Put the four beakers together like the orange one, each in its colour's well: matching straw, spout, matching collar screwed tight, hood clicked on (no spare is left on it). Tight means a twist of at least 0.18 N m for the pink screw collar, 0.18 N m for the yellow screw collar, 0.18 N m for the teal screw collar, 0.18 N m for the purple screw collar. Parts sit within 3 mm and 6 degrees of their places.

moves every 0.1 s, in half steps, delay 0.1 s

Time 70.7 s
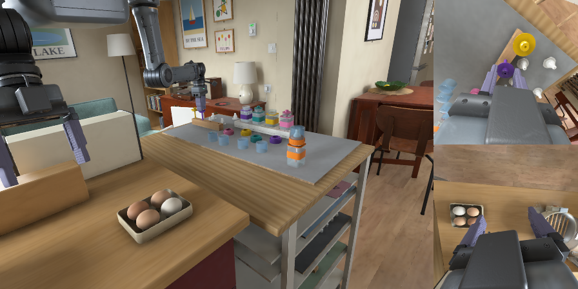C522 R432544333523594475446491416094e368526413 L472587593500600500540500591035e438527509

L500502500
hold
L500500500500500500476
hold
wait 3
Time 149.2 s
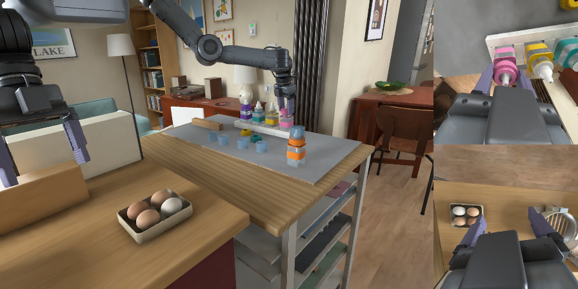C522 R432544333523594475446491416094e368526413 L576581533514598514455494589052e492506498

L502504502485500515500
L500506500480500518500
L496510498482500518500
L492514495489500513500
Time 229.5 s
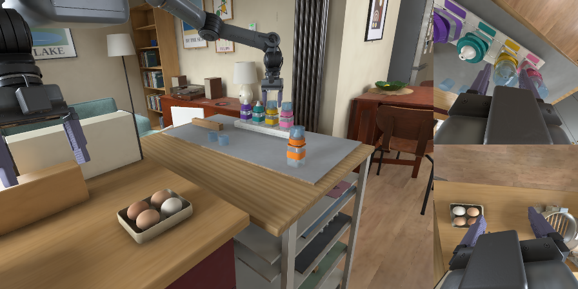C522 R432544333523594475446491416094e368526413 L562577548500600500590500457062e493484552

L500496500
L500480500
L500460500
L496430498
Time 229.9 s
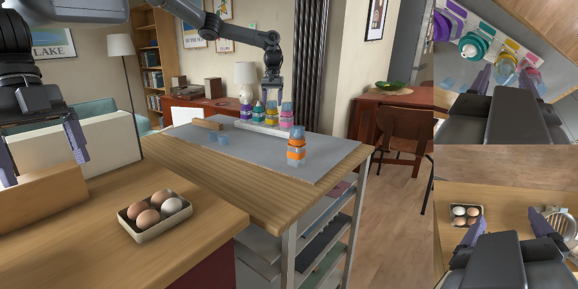C522 R432544333523594475446491416094e368526413 L562572548500600500591500457062e492482554

L485416493500500500497e486458545
L456450480e473454558
L423500461e455482550
L410536448e437540526
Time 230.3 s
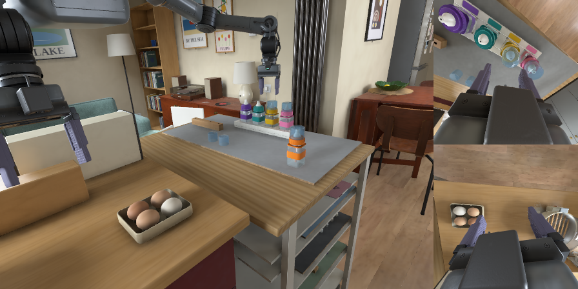C522 R432544333523594475446491416094e368526413 L553562543501600501591500457059e486475565

L412552452e426584501
L415558458498500500500e421592491
L417556460e423578487
L417556458e423570483
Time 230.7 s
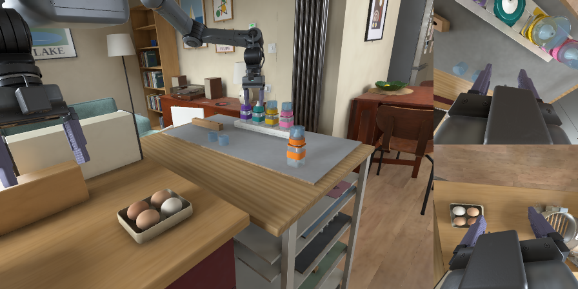C522 R432544333523594475446491416094e368526413 L533574533501600500590499457059e469493564

L416554454e424562477
L414552452e426554475
L416550454e430542479
L418552456
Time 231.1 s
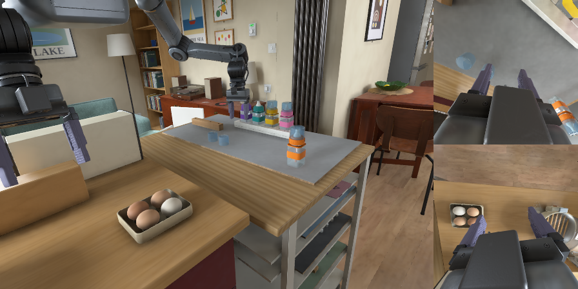C522 R432544333523594475446491416094e368526413 L515586523500600500590500457059e452505560

L421550459500500500500
L439538466
L462524476
L483512490
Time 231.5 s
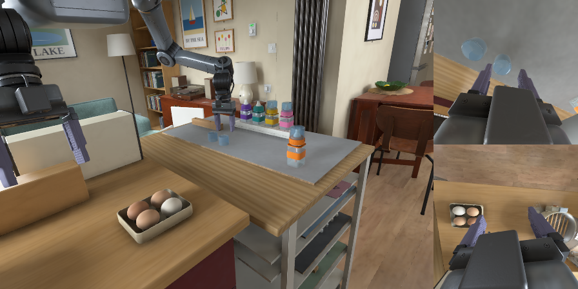C522 R432544333523594475446491416094e368526413 L501594516501600500590500457059e441508558

hold
L500500500
hold
hold
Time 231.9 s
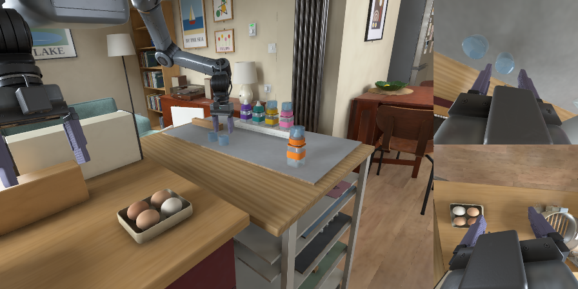C522 R432544333523594475446491416094e368526413 L500595515500600500590499457059e441508558

hold
L500516502
L500532504e489510487
L498544502e482518476
L498548500e488516479
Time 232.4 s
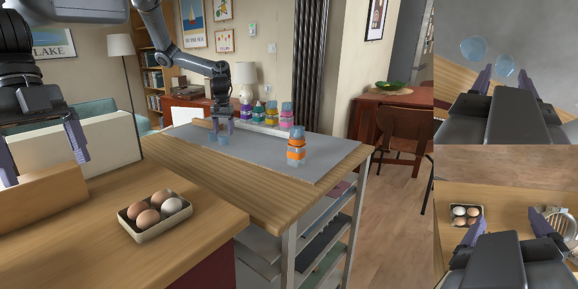C522 R432544333523594475446491416094e368526413 L500599516500600500590500457059e439510555

L500536500
L502520502
hold
L500502500
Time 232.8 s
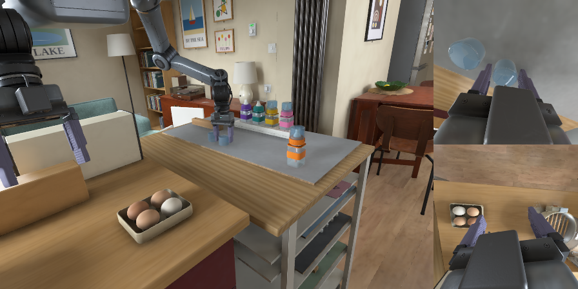C522 R432544333523594475446491416094e368526413 L500606516500600500590500457059e438511554

hold
L500500500500500500479
hold
hold
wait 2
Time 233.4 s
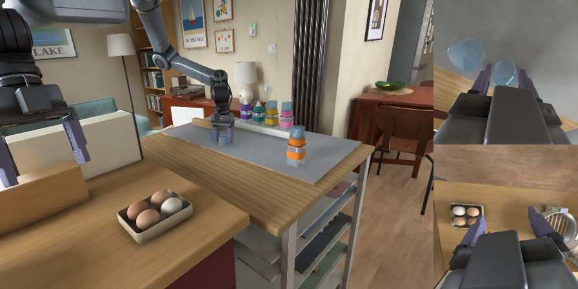C522 R432544333523594475446491416094e368526413 L500606516500600500590500457048e438511554

hold
hold
hold
Le489510485
Le469524463
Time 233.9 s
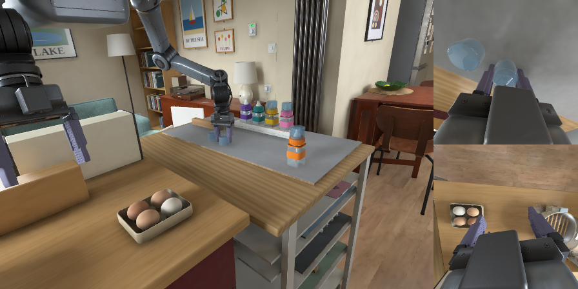C522 R432544333523594475446491416094e368526413 L500606516500600500590500457048e437512553

Le459532446
Le457532440
Le447540419
Le457530426
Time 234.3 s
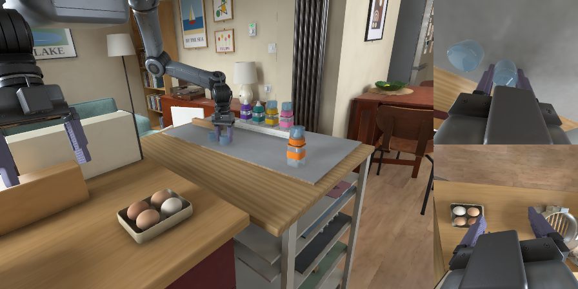C522 R432544333523594475446491416094e368526413 L500606516500600499590500457048e428519540

Le468520437
Le472518437
Le473514441
Le477510446
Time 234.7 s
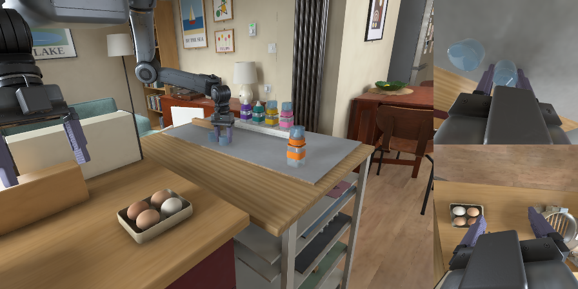C522 R432544333523594475446491416094e368526413 L500606516500600499590500457048e421523527

Le480506452
Le482506454
Le484504456
Le488502461
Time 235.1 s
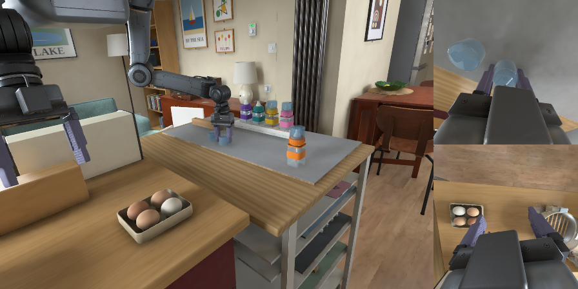C522 R432544333523594475446491416094e368526413 L500606516500600499590500457048e417524516

Le489500465
L500500502502500500500e491500467
Le493500469
L504492502500498500500
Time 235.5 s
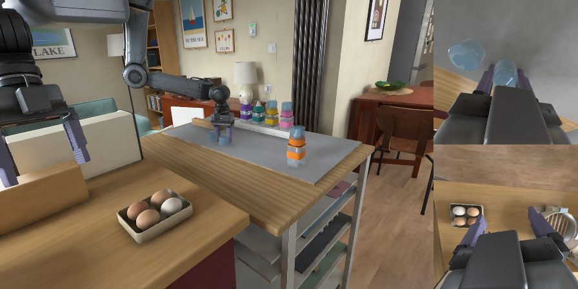C522 R432544333523594475446491416094e368526413 L500606516500600500591500457048e415524508

L511478511500494500500
L527462529502490500500
L548448547500484500500
L561442560500482500500
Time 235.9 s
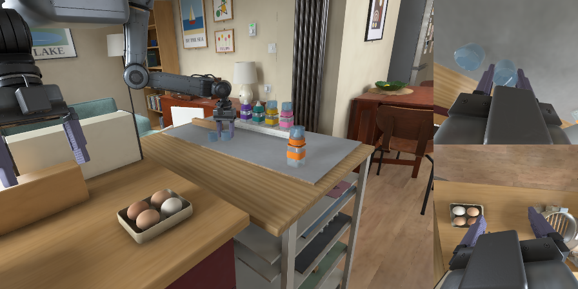C522 R432544333523594475446491416094e368526413 L506599522500600500594500465048e420526503

L566440564500480500500
L566438566502480500500
L566438564502480500500
L564440564500480500500
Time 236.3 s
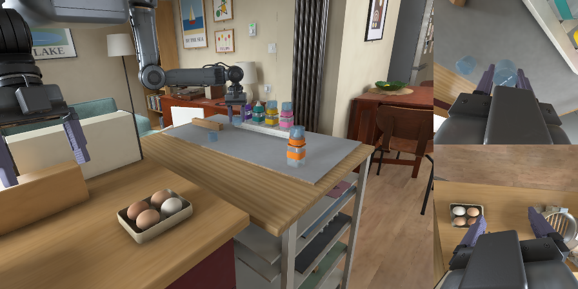C522 R432544333523594475446491416094e368526413 L521585536500600500598500480048e437527503

L564440566500480500500
L566438566500480500500
L564438564502480500500
L564440564502480500500
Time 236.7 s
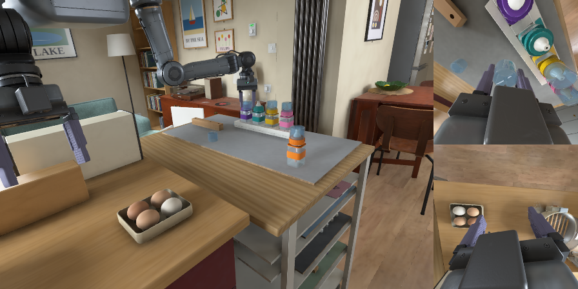C522 R432544333523594475446491416094e368526413 L535571551500600500600500495048e455525511

L564444564500480500500
L553466553500482500500
L531502531500484500500
L511522511500490500500
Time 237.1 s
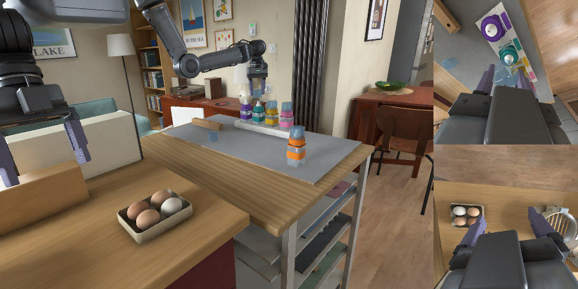C522 R433544333523594475446491416094e368526413 L547565562499600500600501510048e468520519

L504514502
hold
hold
hold
